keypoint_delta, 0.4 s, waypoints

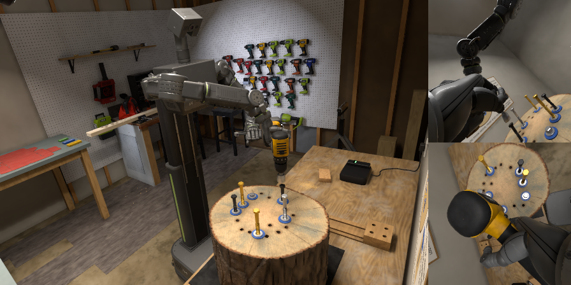R 225 394 876, 89 38 -26, -43 89 -14, 28, tips 29 20 94, 18 83 101, 5 38 77, -8 30 70, -24 43 68. L 105 453 1001, -6 57 -82, 4 82 57, 0, tips 29 -55 86, 17 -35 54, 5 -34 54, -8 -32 49, -18 -32 46. Base. Camera 1566, -5 38 92, 99 12 0

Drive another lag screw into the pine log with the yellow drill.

R502497499492518499504491504t497549479i500491502m500494488r500505468l505491469 L503503499501499500501499500t500500500i500500500m500500500r500500500l500500500 B500500500
